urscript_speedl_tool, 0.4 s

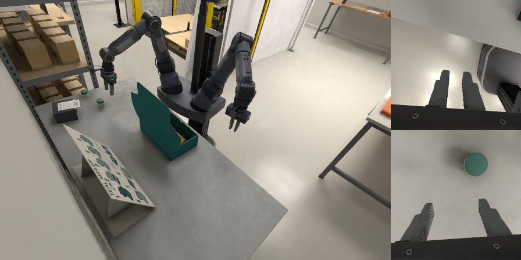R -461 769 1098, -10 99 -9, -67 0 75, 62. L 266 704 770, 0 100 0, -79 0 61, 18. Base. Camera 885, 7 69 72, 99 -10 0

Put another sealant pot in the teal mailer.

speedl(in_tool([0.088, 0.084, 0.078, 0.00, 0.00, 0.00]), a=5) # right
rq_move(111) # right
speedl(in_tool([0.000, 0.000, 0.000, 0.00, 0.00, 0.00]), a=5) # left
rq_move(214) # left
set_base([0.000, 0.000, 0.000])
